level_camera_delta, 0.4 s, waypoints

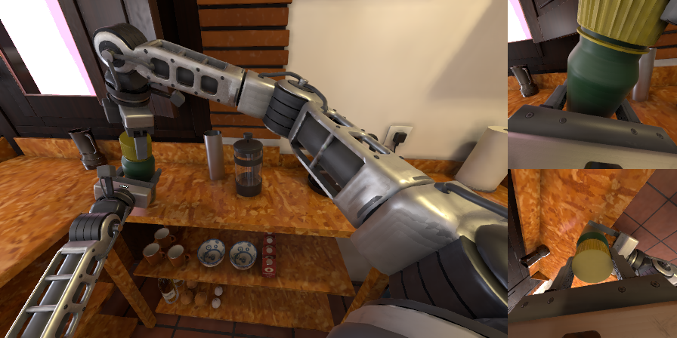R -280 167 406, -34 90 27, 56 43 -71, 61. L -321 266 452, -8 -5 100, 94 33 9, 71. Camera 415, 0 50 86, 100 0 0

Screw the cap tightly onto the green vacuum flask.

R500502500497505502490 L500498500501498500490
